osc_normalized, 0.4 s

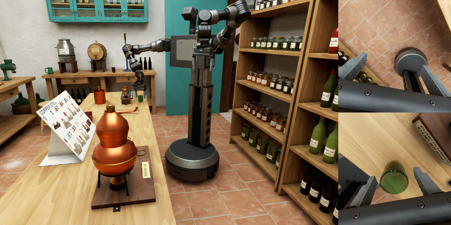R 350 -365 53, 0 0 -100, 32 -95 0, 76. L 498 390 387, 0 0 -100, 0 -100 0, 110. Base. Camera 1595 1070 542, -71 -62 -33, -65 76 -1

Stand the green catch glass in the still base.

[0.002, 0.001, -0.001, 0.000, 0.000, 0.000, 0.20, 0.000, 0.000, 0.000, 0.000, 0.000, 0.000, -1.00, 0.000, 0.000, 0.000]
